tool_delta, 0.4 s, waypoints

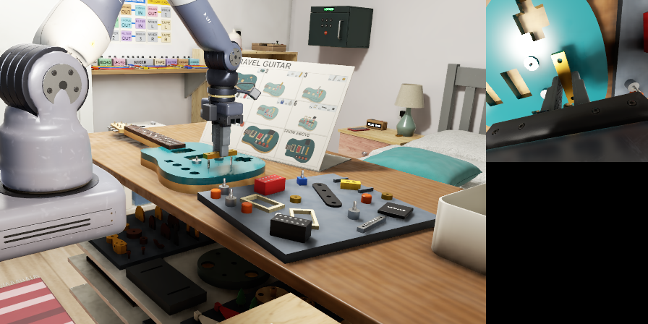R -42 275 1115, 1 100 1, 62 0 -79, 18. Base. Camera 354, 1 26 97, 100 -4 0

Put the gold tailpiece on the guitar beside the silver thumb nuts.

R501500503500500500493 B500500500
